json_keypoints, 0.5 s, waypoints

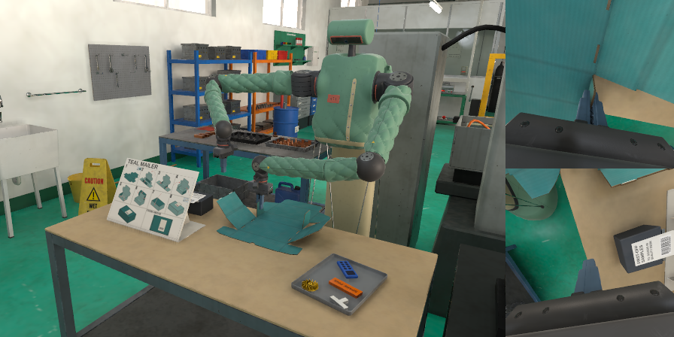R 500 -482 182, 0 0 -100, 100 -4 0, 0. L 535 -247 47, 1 0 -100, 0 -100 0, 2. Base. Camera 2020 574 745, -83 -48 -29, -51 86 2
{"right": {"points": [499.3, -482.0, 301.7, 489.6, -482.0, 181.7, 509.5, -482.8, 181.7]}, "left": {"points": [534.5, -246.9, 167.5, 535.3, -257.7, 47.5, 535.4, -235.5, 47.5]}, "base": [0.0, 0.0, 0.000]}

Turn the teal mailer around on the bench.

{"right": {"points": [499.4, -481.9, 301.6, 489.7, -481.8, 181.6, 509.7, -482.7, 181.6]}, "left": {"points": [460.9, -193.5, 168.1, 455.3, -201.9, 48.1, 467.2, -185.8, 48.1]}}
